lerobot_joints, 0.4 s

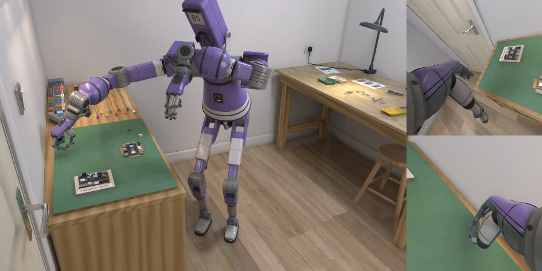R joints 102 62 -72 63 60 -56 38, 626 -525 41, 0 0 -100, 86 -51 0, 3, tips 18 34 106, 18 59 107, 6 44 66, -10 42 59. L joints 132 16 -78 99 66 -98 79, 532 -39 250, 0 0 -100, -100 0 0, 96, tips 15 12 123, 21 -106 124, 4 -106 125, -13 -107 122. Torso joints 363. Base. Camera 1662 457 766, -84 -28 -46, -31 95 0
{"right_j1.pos": 101.5, "right_j2.pos": 62.1, "right_j3.pos": -71.8, "right_j4.pos": 63.2, "right_j5.pos": 59.8, "right_j6.pos": -55.6, "right_j7.pos": 38.0, "right_grip.pos": 3, "right_thumb_x.pos": 17.5, "right_thumb_y.pos": 33.6, "right_thumb_z.pos": 105.9, "right_index_x.pos": 18.2, "right_index_y.pos": 59.3, "right_index_z.pos": 107.4, "right_middle_x.pos": 6.4, "right_middle_y.pos": 44.5, "right_middle_z.pos": 66.4, "right_ring_x.pos": -9.9, "right_ring_y.pos": 42.0, "right_ring_z.pos": 59.2, "left_j1.pos": 132.4, "left_j2.pos": 16.2, "left_j3.pos": -77.6, "left_j4.pos": 99.0, "left_j5.pos": 66.2, "left_j6.pos": -98.0, "left_j7.pos": 78.5, "left_grip.pos": 100, "left_thumb_x.pos": 15.1, "left_thumb_y.pos": 12.0, "left_thumb_z.pos": 123.1, "left_index_x.pos": 21.1, "left_index_y.pos": -105.7, "left_index_z.pos": 124.2, "left_middle_x.pos": 4.0, "left_middle_y.pos": -106.3, "left_middle_z.pos": 125.3, "left_ring_x.pos": -12.5, "left_ring_y.pos": -106.9, "left_ring_z.pos": 121.6, "t1.pos": 363.3, "forward.pos": 0.0, "left.pos": 0.0, "turn_left.pos": 0.0}

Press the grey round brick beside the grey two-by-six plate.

{"right_j1.pos": 101.2, "right_j2.pos": 66.5, "right_j3.pos": -75.3, "right_j4.pos": 82.6, "right_j5.pos": 52.0, "right_j6.pos": -63.5, "right_j7.pos": 60.0, "right_grip.pos": 0, "right_thumb_x.pos": 17.6, "right_thumb_y.pos": 36.5, "right_thumb_z.pos": 104.7, "right_index_x.pos": 18.5, "right_index_y.pos": 57.1, "right_index_z.pos": 106.2, "right_middle_x.pos": 6.4, "right_middle_y.pos": 44.6, "right_middle_z.pos": 66.4, "right_ring_x.pos": -9.9, "right_ring_y.pos": 42.1, "right_ring_z.pos": 59.1, "left_j1.pos": 132.3, "left_j2.pos": 16.2, "left_j3.pos": -77.7, "left_j4.pos": 99.1, "left_j5.pos": 66.1, "left_j6.pos": -97.9, "left_j7.pos": 78.6, "left_grip.pos": 100, "left_thumb_x.pos": 15.1, "left_thumb_y.pos": 12.0, "left_thumb_z.pos": 123.1, "left_index_x.pos": 21.1, "left_index_y.pos": -105.7, "left_index_z.pos": 124.2, "left_middle_x.pos": 4.0, "left_middle_y.pos": -106.3, "left_middle_z.pos": 125.3, "left_ring_x.pos": -12.5, "left_ring_y.pos": -106.9, "left_ring_z.pos": 121.6, "t1.pos": 364.2, "forward.pos": 0.0, "left.pos": 0.0, "turn_left.pos": 0.0}
